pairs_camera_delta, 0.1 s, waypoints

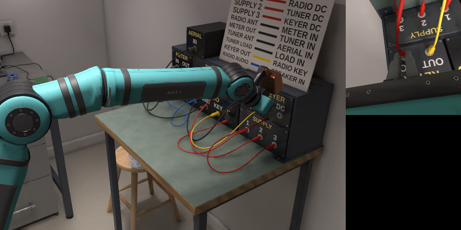R 305 1 1160, 61 42 68, -57 -37 74, 10. Camera 688, -1 -89 -45

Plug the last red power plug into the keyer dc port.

position x=+7 y=+0 z=+4 rotation rx=+0.1 ry=+0.7 rz=+0.3 grip=-10
